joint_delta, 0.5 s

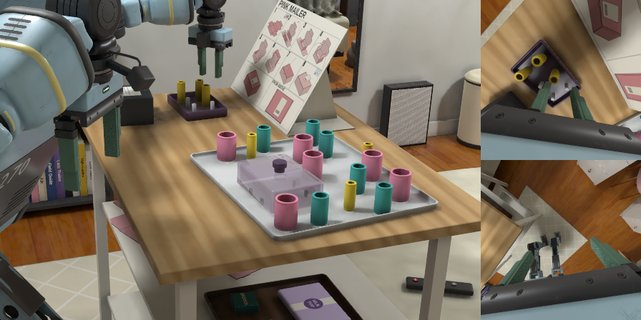R joints 138 53 -64 124 -58 115 -100, 360 -239 288, 0 0 -100, 0 -100 0, 110. L joints 120 110 -82 64 88 -95 30, 181 818 109, 1 1 -100, 97 -24 1, 38. Torso joints 326. Base. Camera 806 -1110 698, -25 89 -38, 96 28 2

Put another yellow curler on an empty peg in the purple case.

L476442530632496508656500 B500500500
